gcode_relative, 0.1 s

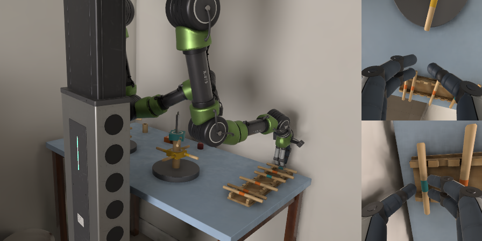R 624 -245 54, 20 3 -98, -97 -15 -21, 16, tips 0 -17 145, 12 16 147, -12 16 146. L 306 -107 176, -6 -2 -100, 96 28 -7, 16, tips 0 17 146, 12 -16 146, -12 -16 146. Base. Camera -593 -967 582, 63 73 -26, 76 -65 4

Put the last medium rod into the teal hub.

T1 G91 G1 X-0.1 Y0.1 Z-4.3 A0.0 B0.0 C0.0 S11.1
T1 M100 (index) 0.0 -1.0 0.0
T1 M100 (middle) 0.0 -1.8 -0.1
T2 G91 G1 X0.0 Y0.0 Z0.0 A0.0 B0.0 C0.0 S16.3
